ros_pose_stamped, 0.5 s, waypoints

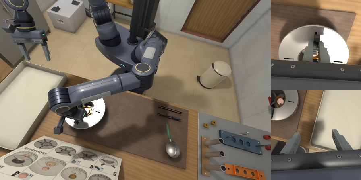R 540 -177 253, 33 26 -91, 61 -79 0, 75. L 639 106 105, 0 0 -100, 32 -95 0, 11. Base. Camera 687 372 759, -47 -16 -87, -53 84 13
right_pose: {position: {x: 0.5404, y: -0.1772, z: 0.2535}, orientation: {x: -0.924, y: -0.315, z: -0.205, w: 0.071}}
right_gripper: {position: 0.0748}
left_pose: {position: {x: 0.6387, y: 0.1057, z: 0.1054}, orientation: {x: 0.987, y: 0.162, z: -0.001, w: 0.001}}
left_gripper: {position: 0.0108}
base: {forward: 0.0000, left: 0.0000, turn_left: 0.000}

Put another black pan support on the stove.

right_pose: {position: {x: 0.5402, y: -0.1773, z: 0.2535}, orientation: {x: -0.924, y: -0.315, z: -0.205, w: 0.071}}
left_pose: {position: {x: 0.6480, y: 0.1098, z: 0.0887}, orientation: {x: 0.987, y: 0.162, z: 0.001, w: 0.001}}
left_gripper: {position: 0.0000}
base: {forward: 0.0001, left: 0.0000, turn_left: 0.000}
